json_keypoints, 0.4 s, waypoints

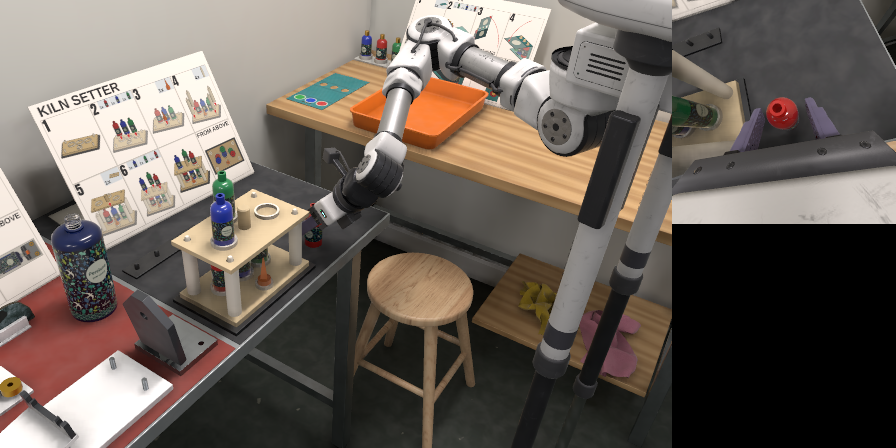R 605 269 853, 66 7 -75, 10 -100 0, 58. Camera -136 999 1564, 56 -60 -57, -72 -69 3
{"arm": {"points": [525.4, 261.3, 942.6, 601.0, 308.1, 853.0, 608.7, 230.8, 852.9]}}

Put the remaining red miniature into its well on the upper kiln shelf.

{"arm": {"points": [525.4, 261.8, 942.7, 602.9, 288.2, 853.1, 606.7, 250.7, 853.1]}}
